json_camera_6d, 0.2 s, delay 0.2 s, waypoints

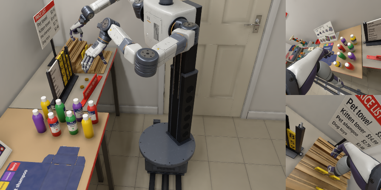R -483 -413 1935, 2 80 60, -99 -5 9, 35, tips 15 22 124, 24 72 125, 7 72 125, -9 40 66, -21 39 60. L -250 -154 1370, 2 79 61, 86 -33 40, 96, tips 15 12 123, 21 -106 124, 4 -106 125, -13 -107 122, -28 -104 102. Base. Camera 1855, -2 -79 -61
{"right": {"position": [-0.483, -0.413, 1.935], "rotation": [-0.100, 0.600, -0.793, -0.995, -0.046, 0.091], "gripper": 0.035, "thumb": [0.015, 0.022, 0.124], "index": [0.024, 0.072, 0.125], "middle": [0.007, 0.072, 0.125], "ring": [-0.009, 0.040, 0.066], "little": [-0.021, 0.039, 0.060]}, "left": {"position": [-0.250, -0.154, 1.370], "rotation": [-0.518, -0.512, 0.685, 0.855, -0.332, 0.398], "gripper": 0.096, "thumb": [0.015, 0.012, 0.123], "index": [0.021, -0.106, 0.124], "middle": [0.004, -0.106, 0.125], "ring": [-0.013, -0.107, 0.122], "little": [-0.028, -0.104, 0.102]}, "base": [0.000, 0.000, 0.000]}

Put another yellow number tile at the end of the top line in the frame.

{"right": {"position": [-0.462, -0.429, 2.037], "rotation": [-0.100, 0.592, -0.800, -0.995, -0.053, 0.085], "gripper": 0.036, "thumb": [0.015, 0.022, 0.124], "index": [0.024, 0.073, 0.125], "middle": [0.007, 0.072, 0.125], "ring": [-0.009, 0.040, 0.066], "little": [-0.021, 0.039, 0.060]}, "left": {"position": [-0.250, -0.154, 1.371], "rotation": [-0.518, -0.512, 0.686, 0.855, -0.332, 0.398], "gripper": 0.096, "thumb": [0.015, 0.012, 0.123], "index": [0.021, -0.106, 0.124], "middle": [0.004, -0.106, 0.125], "ring": [-0.013, -0.107, 0.122], "little": [-0.028, -0.104, 0.102]}, "base": [0.000, 0.000, 0.000]}
